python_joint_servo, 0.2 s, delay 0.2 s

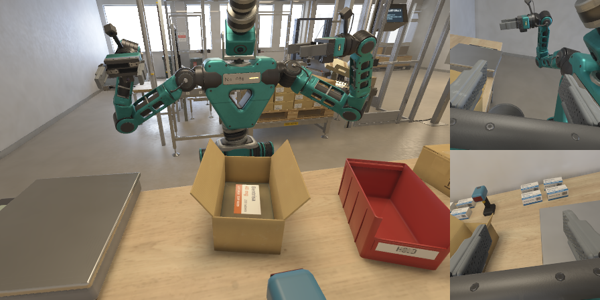R joints 5 57 58 141 -107 91 23, 356 -394 345, 96 2 -29, 1 -100 -4, 94. L joints 46 48 -1 125 -45 70 -20, 295 128 397, -9 -99 -7, -100 8 1, 94. Torso joints 219. Camera 990 -219 443, -87 14 -47, 17 99 -2
right.servo_j([0.096, 0.996, 1.005, 2.466, -1.859, 1.582, 0.407])
right.gripper.move(0.094)
left.servo_j([0.809, 0.834, -0.013, 2.185, -0.779, 1.216, -0.342])
left.gripper.move(0.094)
torso.move(0.219)

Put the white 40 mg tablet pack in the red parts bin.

right.servo_j([0.095, 0.996, 1.003, 2.465, -1.860, 1.581, 0.407])
left.servo_j([0.847, 0.848, -0.076, 2.177, -0.828, 1.200, -0.312])
